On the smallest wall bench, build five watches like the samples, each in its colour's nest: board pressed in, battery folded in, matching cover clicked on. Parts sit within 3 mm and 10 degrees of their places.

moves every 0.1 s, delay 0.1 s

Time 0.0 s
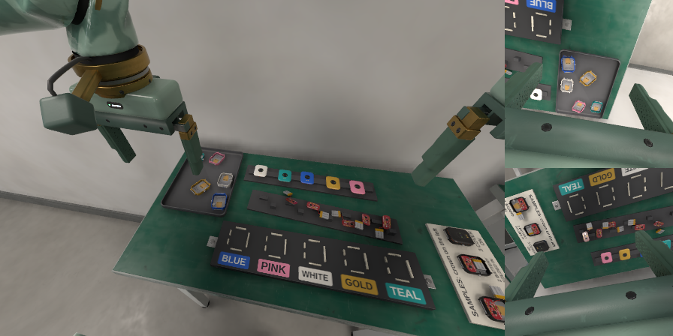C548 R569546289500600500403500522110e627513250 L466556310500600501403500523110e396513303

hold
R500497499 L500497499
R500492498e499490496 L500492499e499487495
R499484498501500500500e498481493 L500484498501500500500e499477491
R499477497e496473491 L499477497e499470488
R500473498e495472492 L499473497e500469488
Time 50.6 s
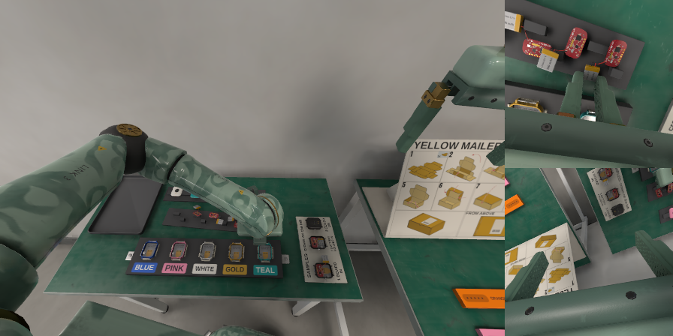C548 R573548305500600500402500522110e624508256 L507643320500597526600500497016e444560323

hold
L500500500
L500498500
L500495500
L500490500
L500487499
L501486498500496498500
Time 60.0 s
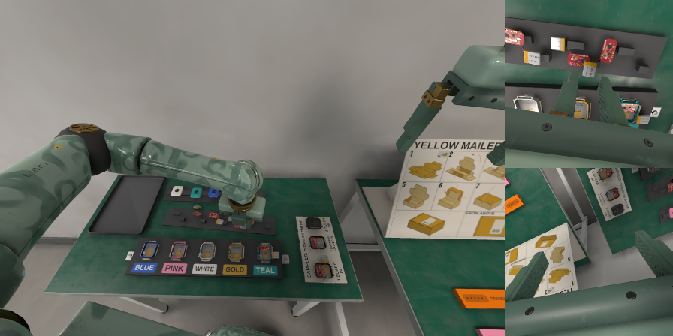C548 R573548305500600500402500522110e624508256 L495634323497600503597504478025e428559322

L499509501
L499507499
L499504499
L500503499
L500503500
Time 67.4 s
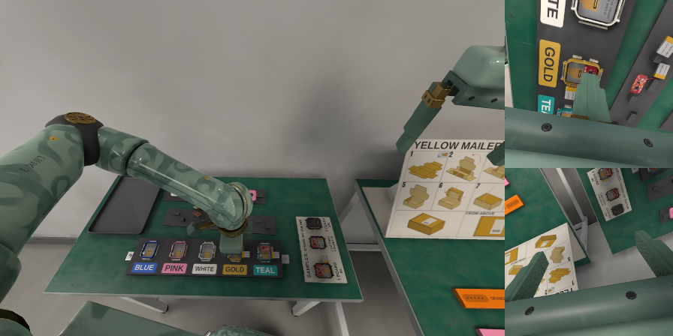C548 R573548305500600500402500522110e624508256 L490635308499600501504499600000e427554323

L485490522501505500500
L480492528501507500500
L478496531501508500500
L479500531502508499500
L483504525501506499500
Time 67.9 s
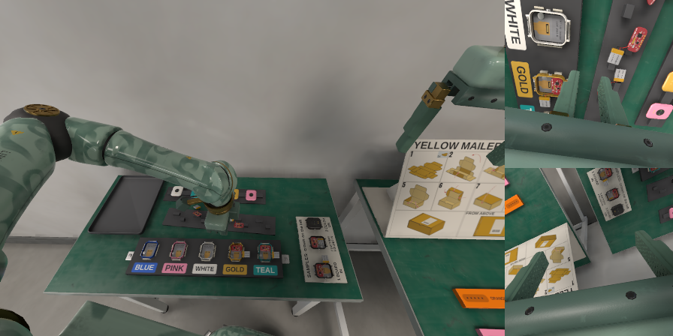C548 R573548305500600500402500522110e624508256 L482631321499600502516498599025e417549321

L487507518501504500500
L493505509
L498502503
hold
hold
L500500499500501500500
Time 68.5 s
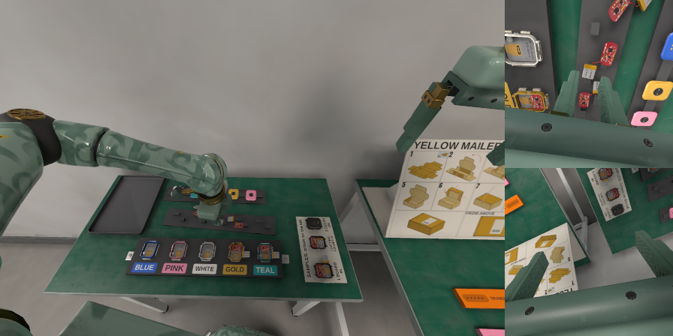C548 R573548305500600500402500522110e624508256 L477633327500600503520497598025e412550319

hold
L500502499
L500506500498500501500
L500509500
L501510500
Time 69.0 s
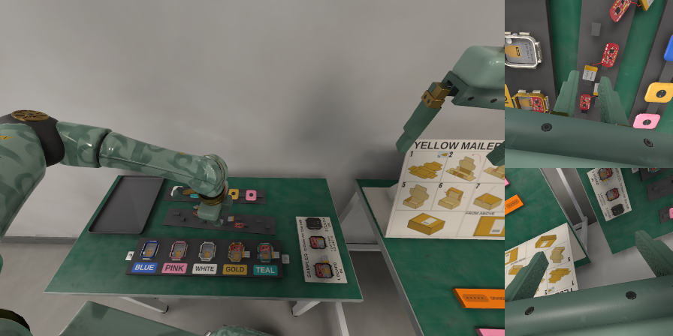C548 R573548305500600500402500522110e624508256 L477635327499600502521499598025e413551319

L500508499
L500506499
L500504500500500500500
L500503500
hold
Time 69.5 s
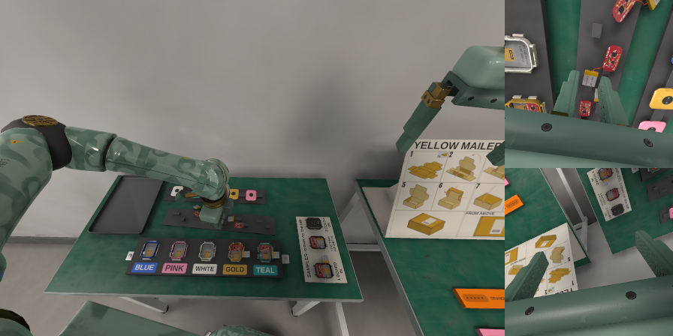C548 R573548305500600500402500522110e624508256 L477639327499600501521499598025e414553319

hold
L500500500500500500488
hold
hold
L500500499
L500500499500500500497
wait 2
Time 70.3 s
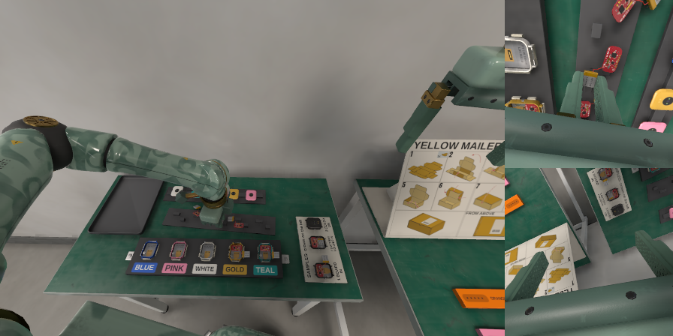C548 R573548305500600500402500522110e624508256 L478639327499600501521499598016e414553319

L500497500
L500493500
L500488500
L500486498
L500486492500498500500
L500488484500496500500
